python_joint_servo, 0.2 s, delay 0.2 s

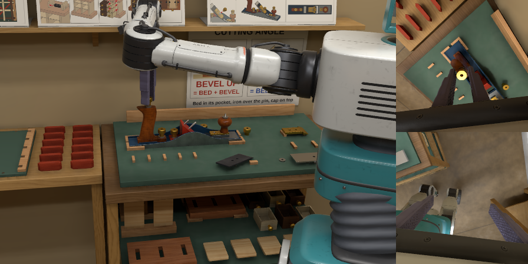R joints 122 55 -80 130 -51 105 -98, 269 -200 302, 0 0 -100, 0 -100 0, 128. L joints 68 107 -65 90 96 -94 72, 271 641 166, 0 1 -100, 100 -6 0, 28. Torso joints 361. Base. Camera -977 162 682, 88 23 -42, 27 -96 4
right.servo_j([2.134, 0.952, -1.389, 2.260, -0.891, 1.824, -1.712])
right.gripper.move(0.128)
left.servo_j([1.193, 1.861, -1.130, 1.575, 1.670, -1.647, 1.252])
left.gripper.move(0.028)
torso.move(0.361)
base.move(0.000, 0.000, 0.000)

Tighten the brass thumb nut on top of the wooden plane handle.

right.servo_j([2.132, 0.954, -1.390, 2.264, -0.893, 1.822, -1.711])
left.servo_j([1.241, 1.860, -1.165, 1.579, 1.659, -1.654, 0.301])
left.gripper.move(0.017)
torso.move(0.362)
